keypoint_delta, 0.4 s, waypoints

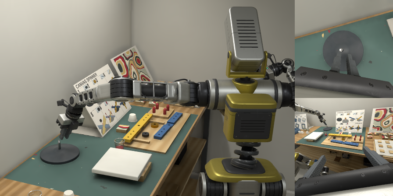R 530 602 1896, -94 34 -2, -6 -11 99, 110. L -368 780 1566, -38 91 18, 71 17 69, 17. Base. Camera 877, 0 35 94, 100 -1 0

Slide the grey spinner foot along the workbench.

L481493503535511490510506501 B500500500
